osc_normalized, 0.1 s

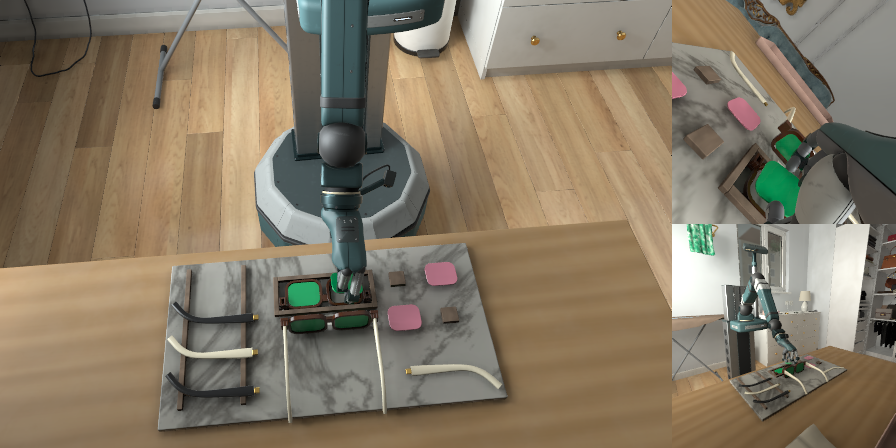R 707 -90 30, 15 -13 -98, 99 -1 16, 24, tips 16 19 107, 17 73 108, 6 44 64. Base. Camera 1157 -162 846, -58 7 -81, 13 99 0

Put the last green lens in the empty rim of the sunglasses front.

[0.000, 0.000, 0.000, 0.000, 0.000, 0.000, 0.82, 0.000, 0.000, 0.000, 0.000, 0.000, 0.000, 0.000, 0.000, 0.000, 0.000, 0.000, 0.000]
